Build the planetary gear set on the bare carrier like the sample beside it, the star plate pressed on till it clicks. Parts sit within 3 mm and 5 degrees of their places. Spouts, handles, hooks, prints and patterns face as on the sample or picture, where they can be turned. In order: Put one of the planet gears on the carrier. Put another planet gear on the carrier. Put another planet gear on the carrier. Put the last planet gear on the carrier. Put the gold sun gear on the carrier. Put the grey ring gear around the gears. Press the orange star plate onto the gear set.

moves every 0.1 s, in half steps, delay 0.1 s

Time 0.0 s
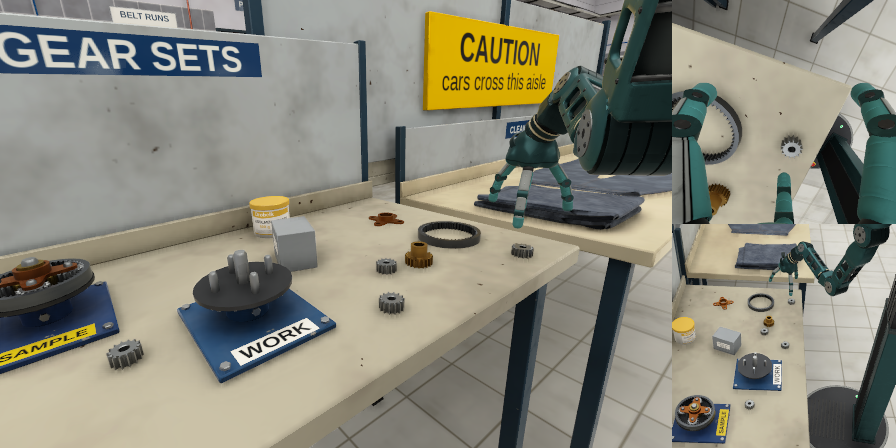C518 R598552429504599510542507410148t500416653i573542653m427542653e580508347

hold
R498498499t500506500i495497500m505497500
R497494495t500512500i490494500m510494500
R495496488i490494500m510494500
R491500482t500509500i491495500m509495500
R490506478499498502500t500506500i491495500m509495500
R488510474t500505500i491495500m509495500
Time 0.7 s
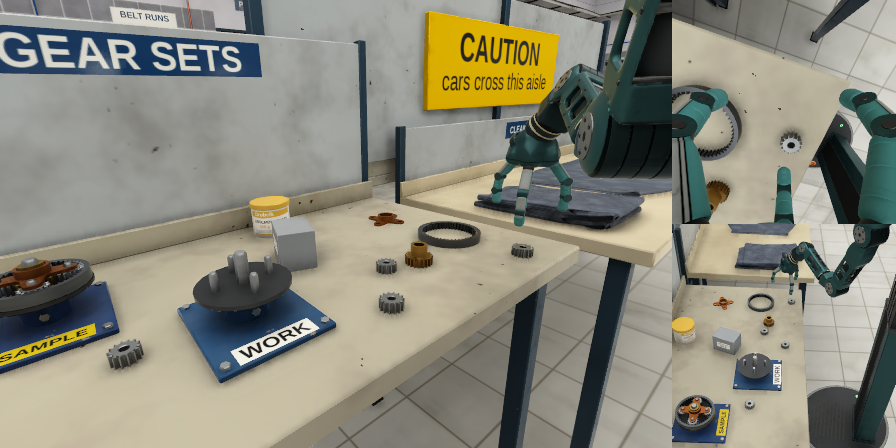C518 R597551427504599510542507410126t500428653i562536653m438536653e579509346

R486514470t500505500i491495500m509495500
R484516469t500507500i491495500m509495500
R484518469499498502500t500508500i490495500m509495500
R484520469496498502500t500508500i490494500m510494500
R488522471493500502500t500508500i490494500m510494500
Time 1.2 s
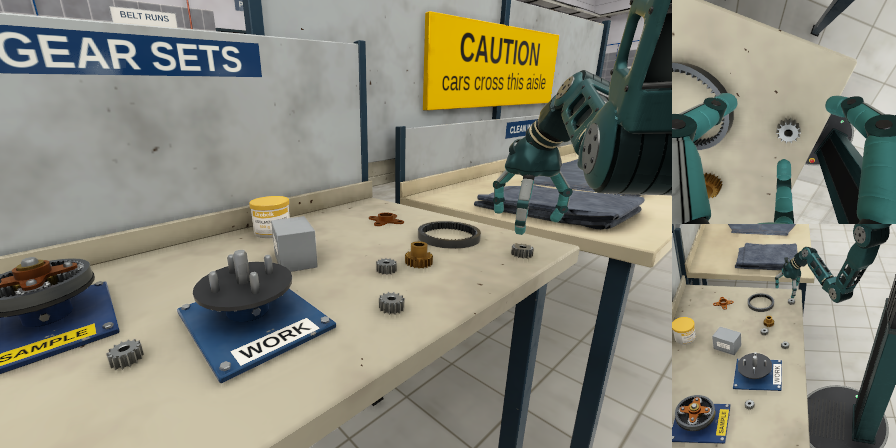C518 R593555420502600509543507410099t500438653i549528653m451528653e576512338

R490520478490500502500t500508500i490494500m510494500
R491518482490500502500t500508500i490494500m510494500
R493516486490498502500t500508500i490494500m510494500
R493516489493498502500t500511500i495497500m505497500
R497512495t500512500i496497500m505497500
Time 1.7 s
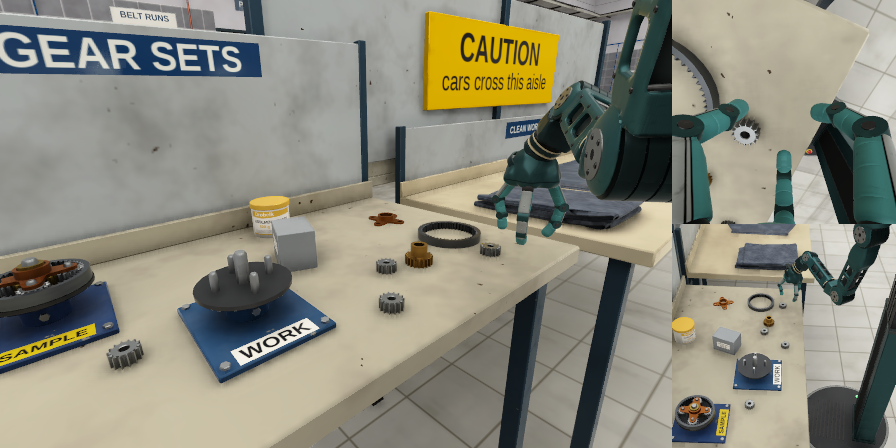C518 R591560414501600502544501410069t500450653i534520653m466520653e575512336

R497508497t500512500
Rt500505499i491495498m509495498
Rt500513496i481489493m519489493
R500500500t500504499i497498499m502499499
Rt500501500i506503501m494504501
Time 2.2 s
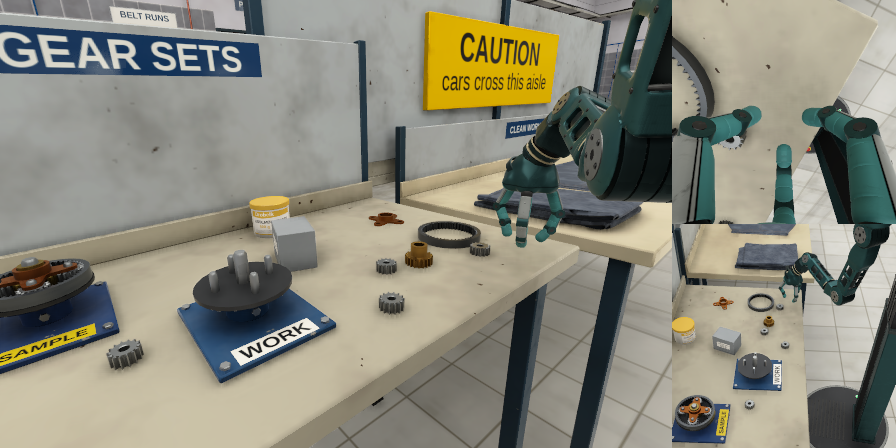C518 R590562413500600500544500410043t500465652i524514651m476514651e575513336

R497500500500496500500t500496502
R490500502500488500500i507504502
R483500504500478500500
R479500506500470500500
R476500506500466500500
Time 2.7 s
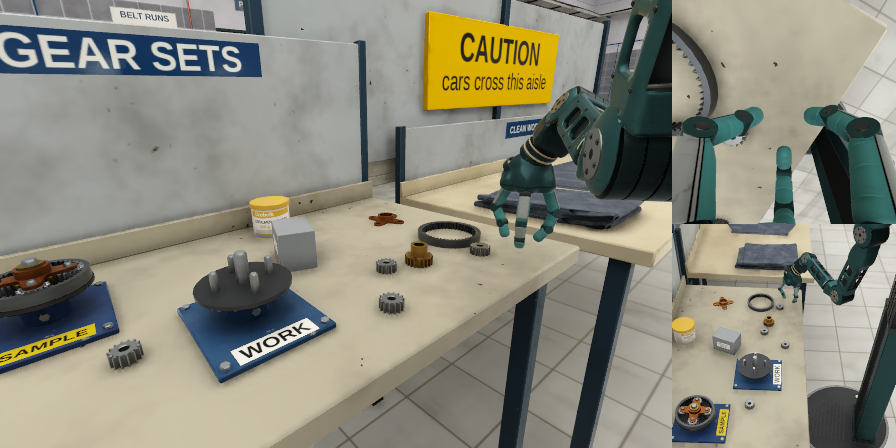C518 R588562413500600500551500414051t500466652i529517652m471517652e575512337

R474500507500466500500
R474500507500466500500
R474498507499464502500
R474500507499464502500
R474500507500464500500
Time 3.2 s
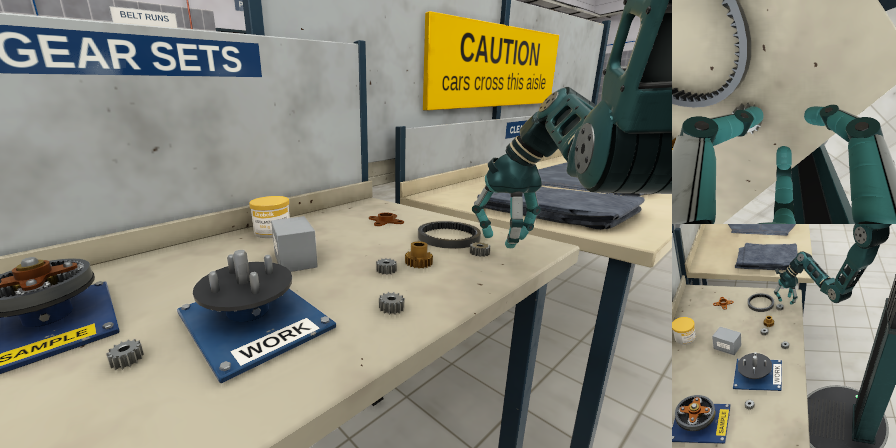C518 R582562415500600500575500434051t500466652i529517653m471517652e575511341

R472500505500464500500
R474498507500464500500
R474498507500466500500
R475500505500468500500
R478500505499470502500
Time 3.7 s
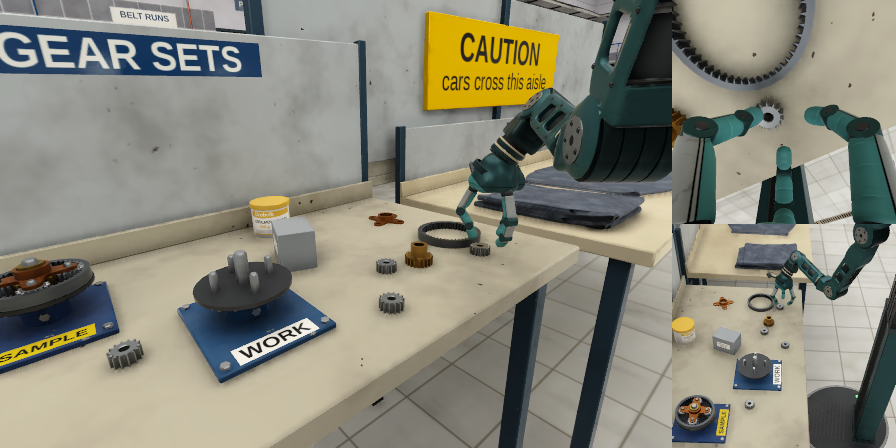C518 R575562417500600500592500461051t500466652i529517653m471517652e575509346

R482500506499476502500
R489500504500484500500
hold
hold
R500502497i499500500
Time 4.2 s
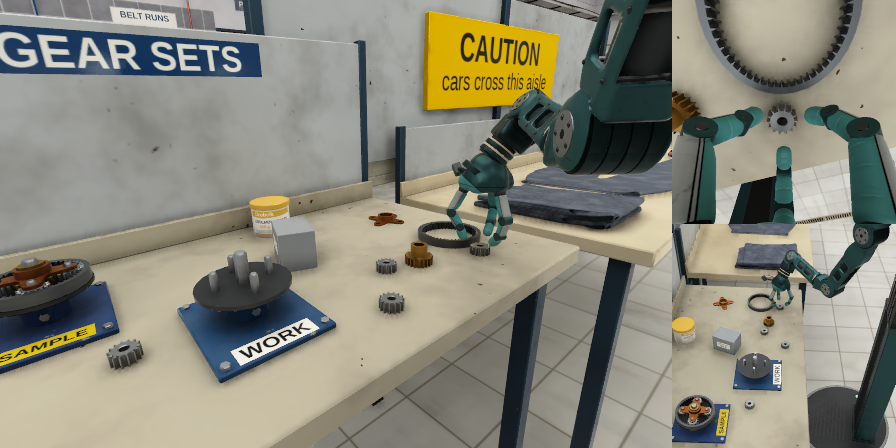C518 R571562418500600500598500479051t500466652i529517653m471517652e574508349

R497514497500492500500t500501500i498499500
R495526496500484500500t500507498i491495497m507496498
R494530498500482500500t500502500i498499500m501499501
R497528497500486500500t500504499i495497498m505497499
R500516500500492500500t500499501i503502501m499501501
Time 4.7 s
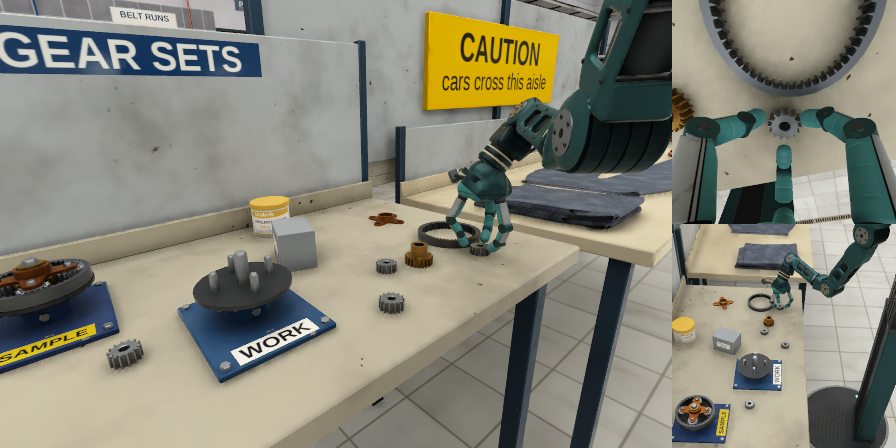C518 R570566417500600500599500487042t500470651i524514651m474515651e574508350

R500506500
hold
Rt500502501i499499501m501499501
Rt500505500i497498500m504498500
Rt500505500i496498500
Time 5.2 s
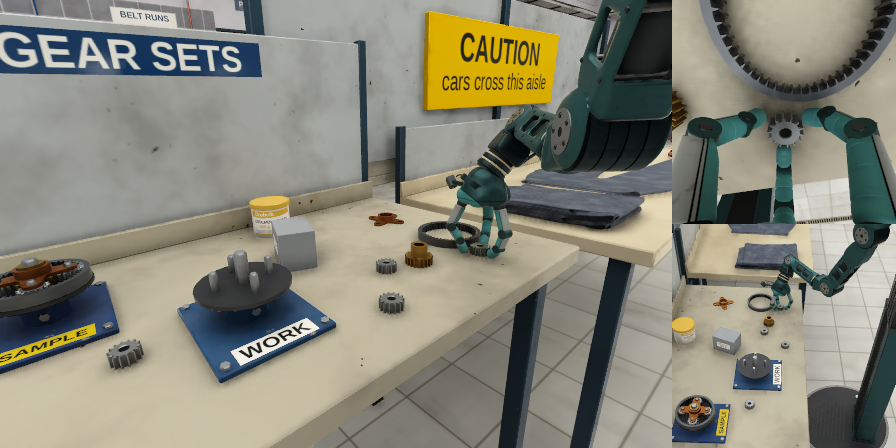C518 R570568417500600500600500491044t500470653i526515652m474515653e574507351

Rt500505500i496498500m505497500
Rt500507498i492495497m508495497
Rt500514494i483490492m517490492
R498498499t500512495i484491493m515491493
R493482496500498500500t500509496i487492494m513493494
R479462490503498500500
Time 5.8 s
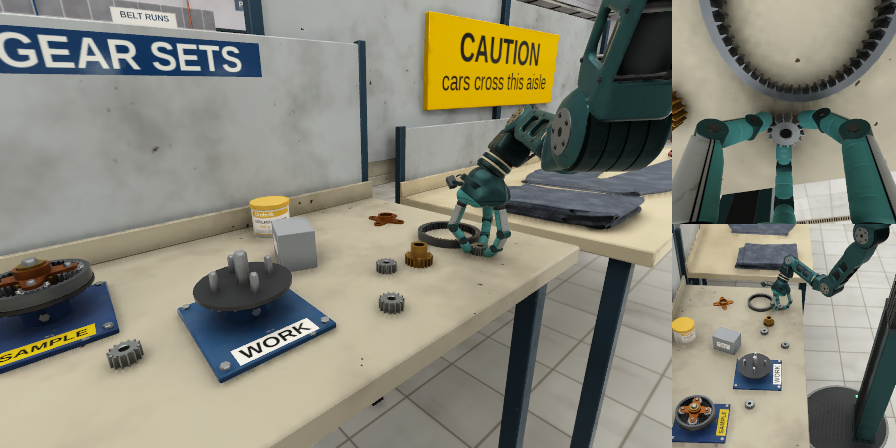C518 R570568417500600500600500490032t500477652i522513652m478512652e574508351

R454448477507494501500
R432444463514492502500
R417444456523490504500
R412446452529490506500
R411450454531490510500
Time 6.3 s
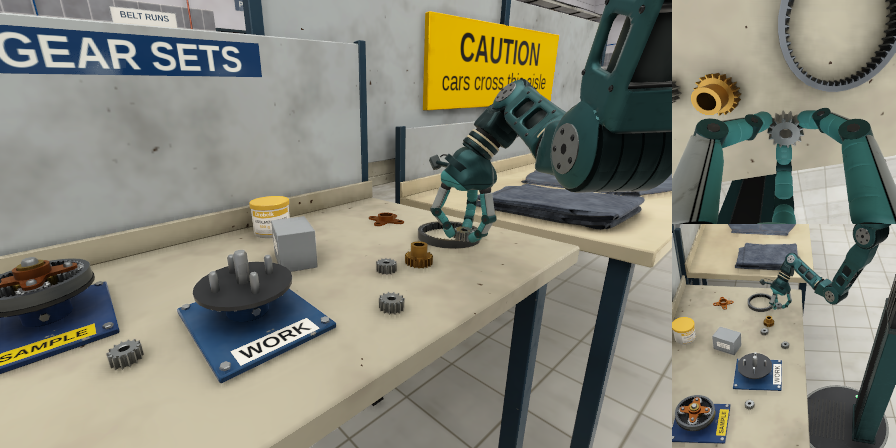C518 R557556411499599510600502496032t500477652i522513652m478512652e569512340

R411452454531488513500
R411454454527488515500
R411456454521488515500
R410458455514486514500
R408460457507484514500
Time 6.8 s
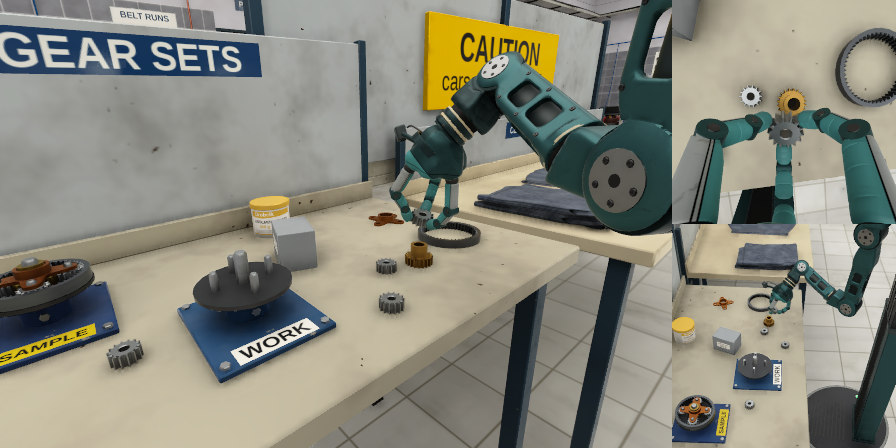C518 R534544399487593534599511507032t500477652i522513652m478512652e567515320

R408462457501484511500
R407464456498486509500
R407464456495486509500
R407466456495486509500
R405470454495484506500
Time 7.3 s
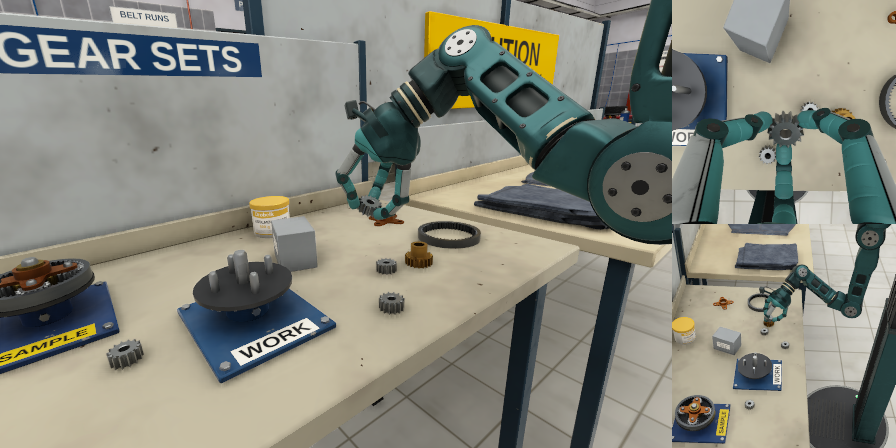C518 R509534388474591533596520520032t500477652i522513652m478512652e566515319

R402474455492484504500
R402478455487486497500
R401480456483486489500
R400486455481488482500
R398494454480488478500
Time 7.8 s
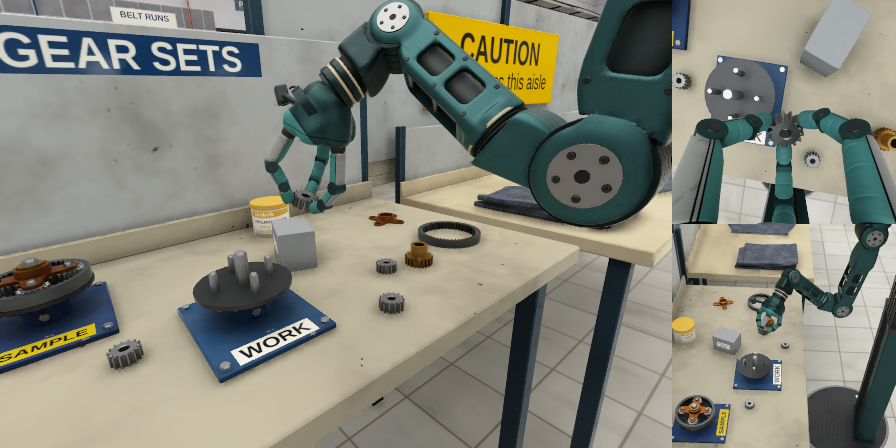C518 R484528375472594521593521531032t500477652i522513652m478512652e555513329

R398506454479488475500
R401518456481488473500
R414542462485490474500
R432562469490490478500
R459568481495494488500
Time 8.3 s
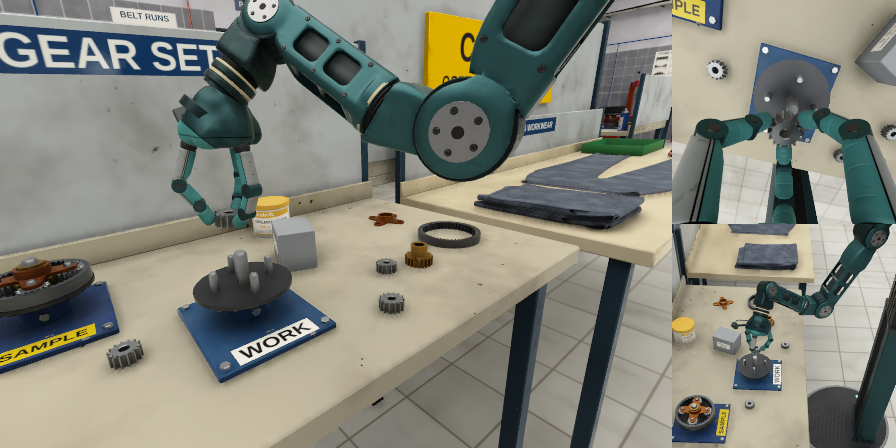C518 R459532364494600503593505538032t500477652i522513652m478512652e530504338

R482558490498496496500
R498536499500498500500
hold
hold
hold
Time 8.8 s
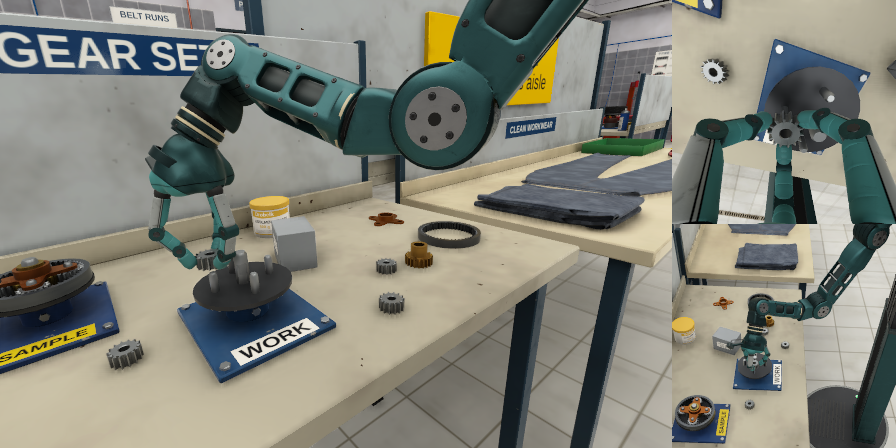C518 R454543361501600500591499541032t500477652i522513652m478512652e526501338

R497502500
R496506499501502498500
R498512499
R501518498501502498500
R503522500
